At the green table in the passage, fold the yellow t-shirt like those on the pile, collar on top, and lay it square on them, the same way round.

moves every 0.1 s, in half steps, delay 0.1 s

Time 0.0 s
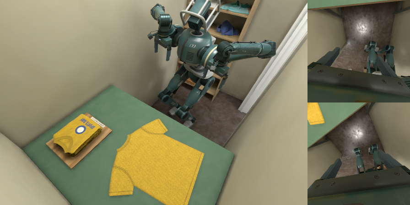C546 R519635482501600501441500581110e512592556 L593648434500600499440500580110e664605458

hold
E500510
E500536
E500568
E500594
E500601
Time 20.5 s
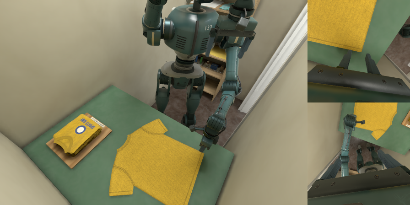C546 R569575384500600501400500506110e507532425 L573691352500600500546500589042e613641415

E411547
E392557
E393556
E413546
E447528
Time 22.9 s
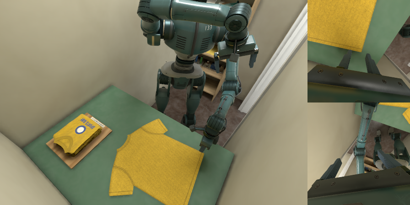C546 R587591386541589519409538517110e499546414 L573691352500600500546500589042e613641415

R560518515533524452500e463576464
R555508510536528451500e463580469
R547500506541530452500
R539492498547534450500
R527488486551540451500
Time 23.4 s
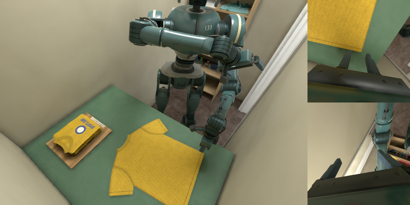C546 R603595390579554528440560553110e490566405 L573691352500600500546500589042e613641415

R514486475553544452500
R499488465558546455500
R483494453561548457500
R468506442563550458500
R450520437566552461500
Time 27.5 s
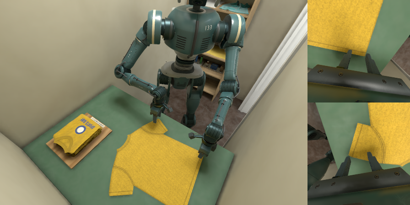C546 R514703406499600496452496412046e457649458 L574703349500600501547499588042e610640414

R501528504506500500500 L502522493
R501516502504500499500 L501512498
hold
L500500500
hold
hold
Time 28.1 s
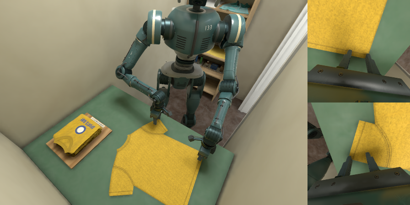C546 R514708407500600500452500412042e459650458 L574707348500600500548500588042e608639413

R500502500 L500502500
R500504500 L500504500
R500506500 L500506500
R500506500 L499506498
R500506500 L500508500
R500506500 L500508500
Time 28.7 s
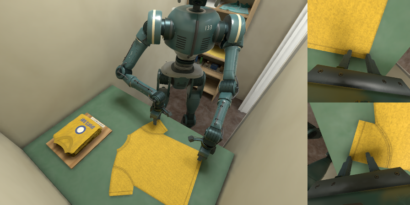C546 R514709406500600500452500412042e459651458 L574709348500600500548500588042e607639413

R500504500 L500508500
R500504500 L498506501
R500506500 L498506501
R500506500 L500506500
R500504500
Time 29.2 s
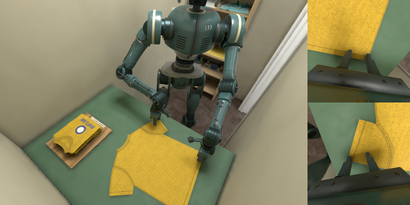C546 R514710407500600500452500412042e459651458 L574711348500600500548500588042e607639413

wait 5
L500502500
R500504500 L500504500
L500506500
R500506500 L500508500
hold
hold
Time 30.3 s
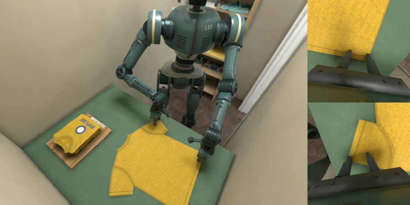C546 R514710407500600500452500412042e459651458 L574711348500600500548500588042e606639413

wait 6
R500506500500500500491 L500506500500500500491
hold
L500508500
R498504499501502502491 L500508500500500500491
hold
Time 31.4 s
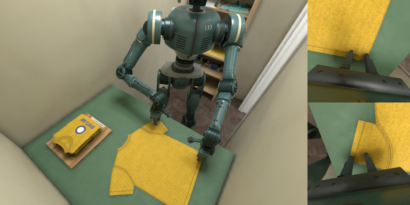C546 R514710407500600500453500412033e459651458 L574711348500600500548500588034e606638413

R498506499499500502491 L502508501502500499491
L502506501
R498506501500500500492 L501508502501500502492
hold
R498506499500500500496 L502508501500500500496
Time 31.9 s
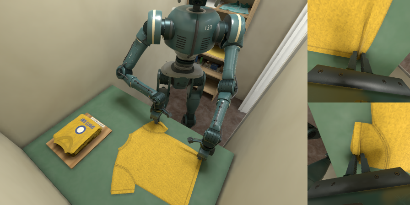C546 R514710407500600500452500412009e459651458 L574711347500600500548500588011e606638413

hold
R498506501501500502497 L502508501502498499497
hold
hold
hold
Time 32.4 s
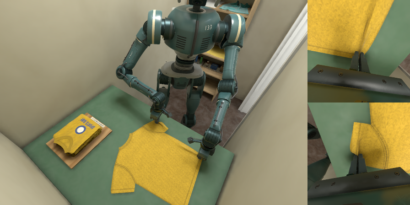C546 R514710406500600499453499412002e459651458 L574711347500600500547501588004e606638413

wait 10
L503510503
hold
hold
L502508501
hold
hold
R502502506 L504502507
R506496513500502500500 L508498512500502500500
R509490518500504500500 L508492514
R512488520 L507488517500504500500
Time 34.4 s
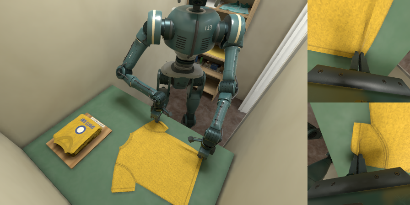C546 R515710408500600499452499412002e459651459 L575711349500600500548500588004e608640414

R512494522502502499500 L507492519
R514498523502502499500 L507498519502502499500
R515500525500504500500 L509500518502502499500
R517500526 L510500520500504500500
R518502528502502499500 L510502522500504500500
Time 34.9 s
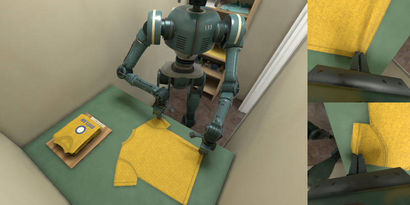C546 R519708414500600499449499414002e460652461 L577709354500600500550500586004e613644418

R516500529502504499500 L510500522500504500500
R516500527 L510500520
R516502527500504500500 L510500520500502500500
R517500524 L509502518500504500500
R515500525500502500500 L509502518
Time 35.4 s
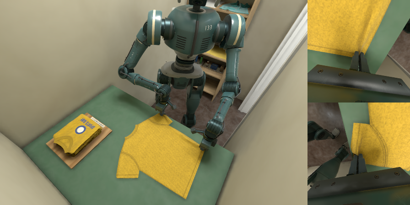C546 R523708422500600500447500416002e461654465 L579709359500600500553500585004e618649423

R512500522500502500500 L507500517502502499500
R512502520501504502500 L506500515502502499500
R511502518 L506500513500504500500
R508500514 L505500511
R504500507 L502500506
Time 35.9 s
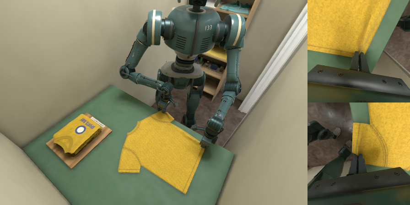C546 R526708427499600500445500417002e463656467 L581709364500600500555499583004e622651426

L501502502
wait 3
R500500500
R500496500 L500498500
R499484496499500498500 L500496500
R496472493 L498494499
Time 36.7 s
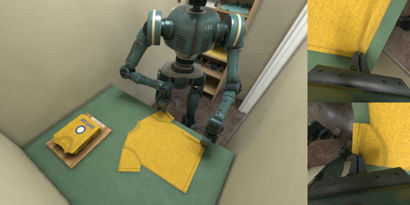C546 R527708428499600500445500417002e463656468 L581709364500600501555499583004e623651426

R494466491 L497490497498498501500
R493462489 L497488495
R490460484 L498490494500500500500
R486458479 L497488495
R483458476 L494488493
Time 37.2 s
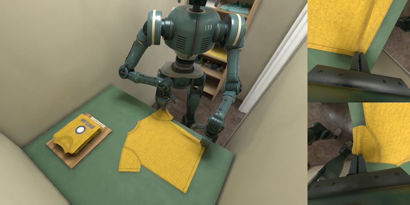C546 R525699425500600500445500417002e462654465 L581707363500600500555500584004e622651426

R480458470 L494488491
R476460465 L493488489
R475464461e478474465 L493488489
R473468460e467460455 L492490488
R472472458e466458457 L492492488
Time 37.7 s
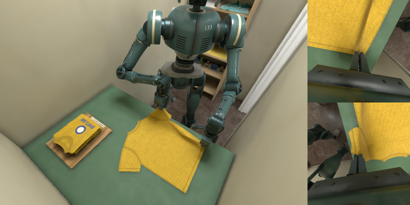C546 R519688416500600500445500416002e459650457 L579703361500600500555500584004e621649423

R472478456e475468469 L492494488
R472484458 L492494488
R473490460 L492496488
R473494460 L493498489
R476500463 L493500489
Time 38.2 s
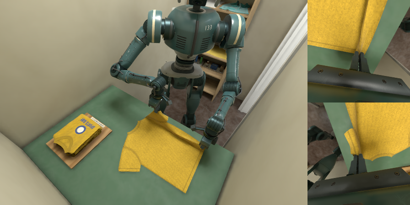C546 R511682405500600500445500416002e453642449 L577702357500600500555500584004e618647420

R479502466 L493500489
R480504472 L494500491
R486504479 L497502495
R493502489
L499500498
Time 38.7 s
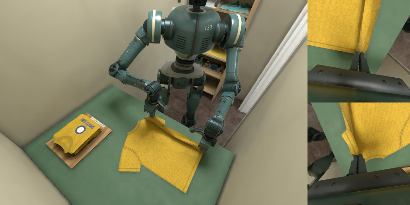C546 R506683396500600500445500416002e452640447 L575702355500600500555500584004e615645418

hold
hold
L501500502
L503500503 B501500499
R502500501 L505500505 B502500497
R507500502500498500500 L508500506500498500500 B503501495
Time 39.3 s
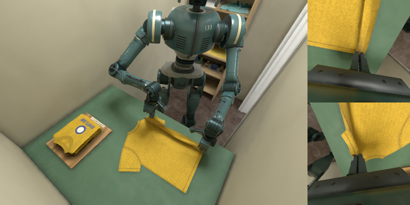C546 R505683396500600500445500416002e452640447 L575702355500600500555500584004e615645418

R507500504 L511502511 B504501494
R510500506500496500500 L514502515500496500500 B505501492
R510500507500496500500 L516500514500496500500 B506501491
R512500507500496500500 L517500516500496500500 B507501489
R514500506500496500500 L520500519500496500500 B508502488
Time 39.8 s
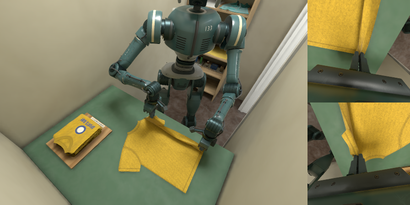C546 R506683396500600500445500416002e452641447 L576702355500600500555500584004e618648417

R515500508500494500500 L522500523500494500500 B509502487
R516500510500494500500 L524502524502494499500 B510502487
R516500510500494500500 L523500524502494499500 B510502486
R514502510500494500500 L525500523500494500500 B510502485
R516500509500494500500 L523500524500494500500 B510502485
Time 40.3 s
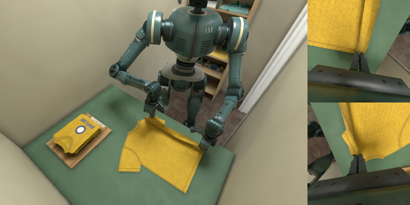C546 R506683396500600500445500416002e452642447 L576702355500600500554500584004e622651414

R516500509500494500500 L523500523500494500500 B510502485
R516500509500494500500 L524502525500494500500 B510502485
R514500509500494500500 L525502525500494500500 B510501486
R515500509500496500500 L522500523500496500500 B510501487
R515500509502496499500 L522500521500496500500 B509502487
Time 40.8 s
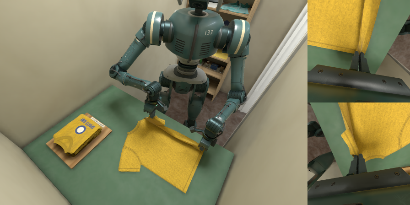C546 R506683396500600500445500416002e452643447 L576702355500600500554500584004e625654411

R514500507502496499500 L521500517500496500500 B508502487
R512500508500496500500 L518500516500496500500 B507501489
R510500507500496500500 L515500518502496499500 B507501491
R509500505500496500500 L513500514502496499500 B506501492
R508500503 L511500510 B504501493
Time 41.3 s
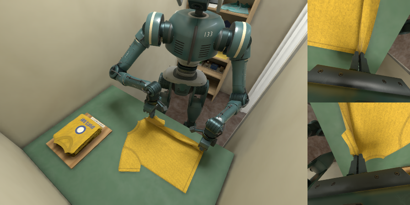C546 R506683396500600500445500417002e452644447 L576702355500600500555500584004e628656408

R506500504500498500500 L509500509500498500500 B503501495
L505500506 B502501497
L503500501
R500500500
hold
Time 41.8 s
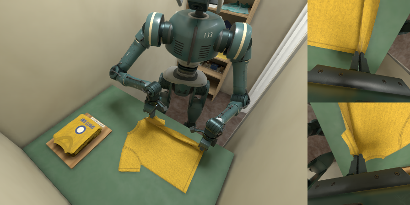C546 R506683396500600500445501417002e452644446 L576702355500600500555499584004e629656407

hold
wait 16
E504502
E521509
E545518
E560524
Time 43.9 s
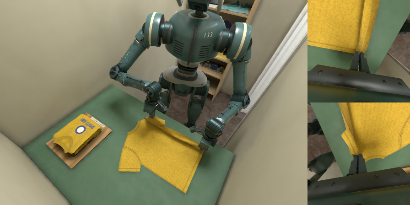C546 R506683396500600500445501417002e452644446 L576702355500600500555499584004e629656407

E553521
hold
hold
hold
hold
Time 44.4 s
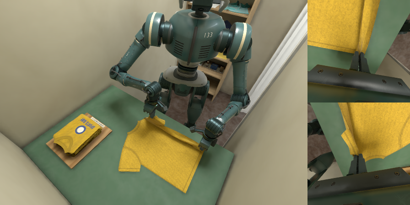C546 R506683396500600500445501417002e452644446 L576702355500600500555499584004e629656407

hold
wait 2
R496502493502500500500 L500500498502500500500
R493504485504500497500e491486487 L499502496504500497500
R488506480507500495500e484478483 L497502496505500497500
R486508480509500494500e491484485 L495502497505500497500
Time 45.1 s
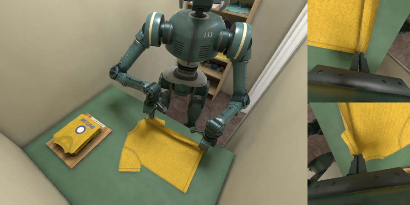C546 R505683394501600502445502417002e452643445 L576702355501600502555498584004e628656406

R485510478509500494500 L497504496507500495500
R485512475509500494500 L497504495507500495500
R483516475509500494500 L496504493507502495500
R483518475511500492500 L497504495509502494500
R482522473511500492500 L497504495509500494500
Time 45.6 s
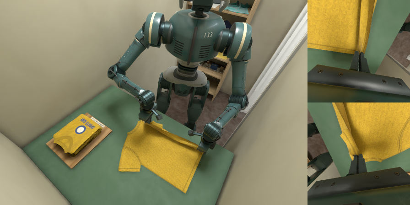C546 R501687388507599511446513417002e451640441 L575703354506599508555490583004e624655402

R482524473511500492500 L497506495509500494500
R485526476511500492500 L497506495509500494500
R485528478513500493500 L497506496511500494500
R486532480513500493500 L497506496509500494500
R488532482511500492500 L497506496509500494500
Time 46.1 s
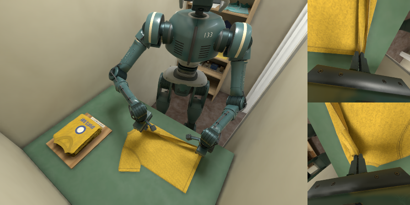C546 R497693381514597522447526419002e454640436 L574704352511598518554479582004e618652398

R489530484509500492500 L499506496509500494500
R491530487509500494500 L497506496509500494500
R494528491509500496500 L497504496507500495500
R495526493509500496500 L500504498505500495500
R496522493507500495500 L500504498505500497500
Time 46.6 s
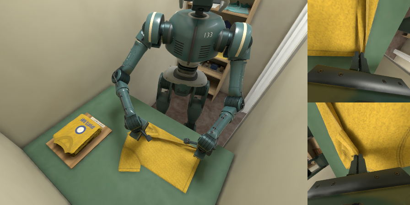C546 R494702378521593531449537422002e459641431 L573706351517595526552469580004e613650394

R497518495505500495500 L500504498505500497500
R498512498 L500502500
L500500500
hold
hold
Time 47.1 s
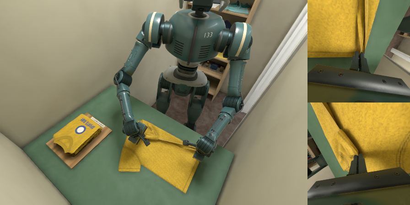C546 R493706376524591535451542424002e462641429 L573707351519594529551466579004e611649393

R500500500
R500500500500500502500
R497502495493500505500 L500504500495500503500
R494502489486500511500 L500506498487500507500
R492504489480500514500 L500508498485500509500
R494506489478500515500 L500506500486502511500
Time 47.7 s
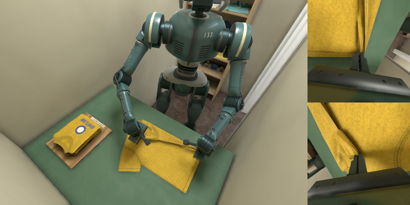C546 R493706375519593530449536422002e461641430 L573707351516596524552471580004e613650394

R495504493487500509500 L500504500
hold
L500500498500500500500
R500500500 L500500500
R502500500498500500500
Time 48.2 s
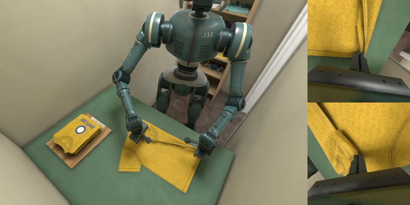C546 R492707374513597521447525419002e459642432 L573708351512598518554479581004e616652397

hold
hold
R496500501495500505515 L500500500495498503514
R496500501489500508500 L500500498489498506500
R496500499485500509500 L497500496487500509500
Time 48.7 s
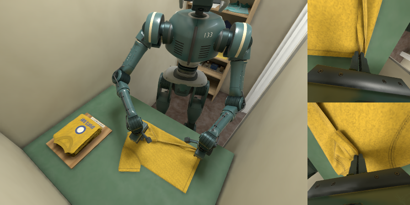C546 R492707374512598519446522419004e459642433 L573708351511598516554481582009e617652398

R497502495487500507500 L495502495489500508500
R496504493487500509500 L495502493489500506500
R492502489486500511500 L494502489489500506500
R489502486485500509500 L491502485487500509500
R488502482489500506500 L489502484489500508500
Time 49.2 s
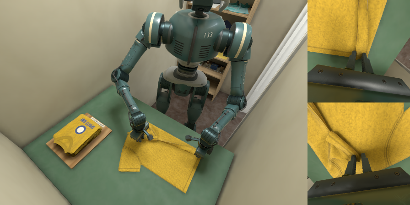C546 R490708372503600506445507417017e457642436 L572708349504600505555493584018e621654401

R488502480495500503500 L488502480493500505500
R487500478 L485500478
R487498478498500500500 L485500478
R485500478 L485500478
R485500478 L485498476
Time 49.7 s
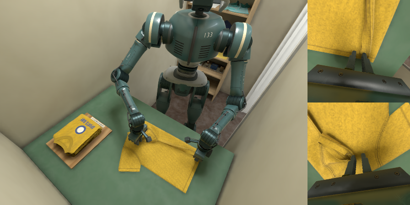C546 R487708367500600500445500417017e457641435 L569709344500600500555500584018e619653399

R485496478 L485496476
R486490480 L486492480
R488484482 L487486484
R491472484 L491472484
R491460485 L493458485
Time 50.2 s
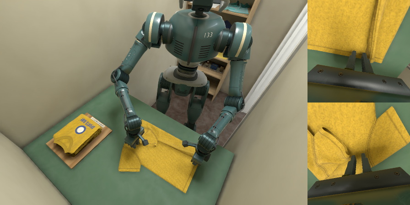C546 R483706361500600500445500417017e458640431 L565707338500600500555500584018e614650395

R491446487 L491446487
R492442489 L492446491
R495462495 L497466495
L500488498
hold
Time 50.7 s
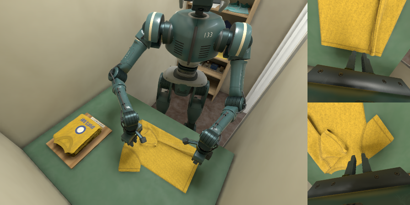C546 R481694358500600500445500417017e455635429 L563695335500600500555501584018e612647391

hold
R493504487500500500521 L493504487500500498517
R487508474 L485506476
R481510465 L479508467
R478510460 L478510460
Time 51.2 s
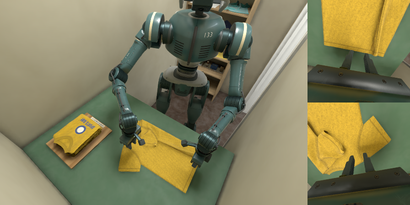C546 R479695355500600500445500417031e457635427 L561696332501600500555500584035e610645389

R475512454 L475512456
R474512450 L475512454
R474512452 L475510454
R475510456 L475510456
R478510464 L478508464
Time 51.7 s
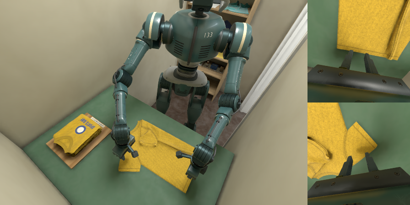C546 R472698342500600500445501417038e464631417 L554699319501600500555500584035e597635382

R484508471 L484506473
R491504484 L493504485
hold
hold
hold
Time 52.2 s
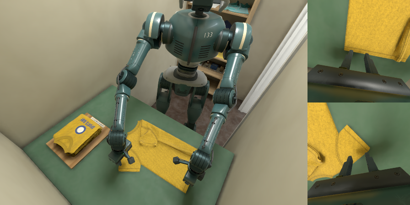C546 R469699337500600500445500416038e471626410 L551700315500600500555500584035e585623378

hold
hold
Re496502499 Le506512501
R500498500e492508502 Le510524500
Re488514502 L500500500e514530499
Re488518502 Le514534499
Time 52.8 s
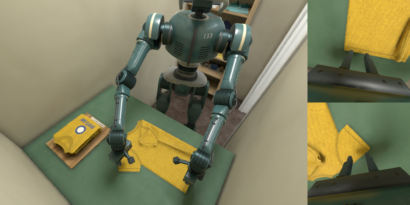C546 R469699337500600500445500416038e470627410 L551700315500600500555500584035e587626378

Re486522503 L502498500e516536499
Re486524503 Le514538499
Re486526503 Le514538497
Re486528503 Le513540495
Re486530501 Le511540496
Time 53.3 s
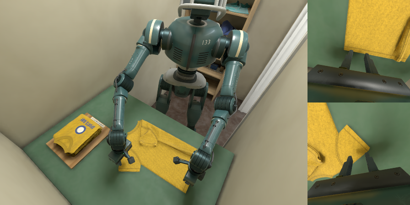C546 R469699337500600500445500417038e466633411 L551700315501600500555500584035e591635378

Re488530500 L500498502e509538496
R500498502e488526500 Le507534496
Re490524500 Le505530495
Re491524498 Le505530495
Re493524497 Le505530495
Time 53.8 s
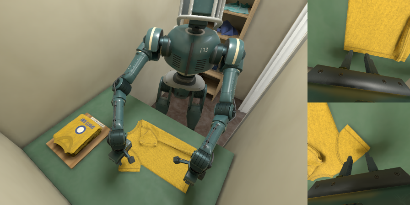C546 R469699337500600500445500416038e463641412 L551700315500600500555500584035e594646377

Re493524497 Le503528493
R500500500e493524497 L500500500e503528493
Re493524497 Le503528493
Re495524497 Le501528494
Re495524495 Le501526494
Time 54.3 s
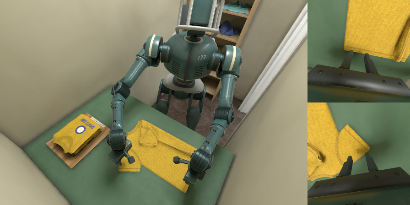C546 R469699337500600500445500416038e461648411 L551700315500600500555500584035e595654375

R500500500e495524495 L500502502e501528494
Re495524495 Le501526494
R500502500e497518496 Le499518494
Re499512496 L500500500e499512496
Re500508498 Le500508498
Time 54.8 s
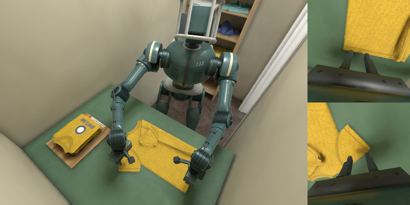C546 R469699337500600500445500416038e459654411 L551700315500600500554500584035e595661374

L500502500
hold
hold
R498510498 L497510495
R497518496 L494518491
R495524495 L491522487
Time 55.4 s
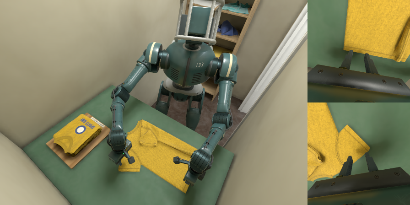C546 R469700337500600500445500416038e459655410 L551701314500600500554500584035e594661374

R495526493 L489524484
R494528491 L488526482
R494528491500498500500 L488526482500502500500
R495524493 L491522484
R495518495 L491516487
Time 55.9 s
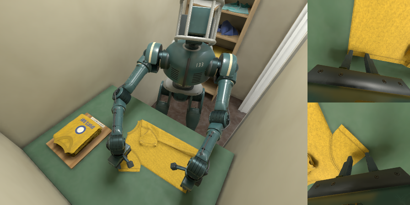C546 R468707335500600500445500416038e462656409 L548707310501600500555499583035e589656373

R497510496 L495510493
hold
hold
hold
hold
R500502500 L500504500
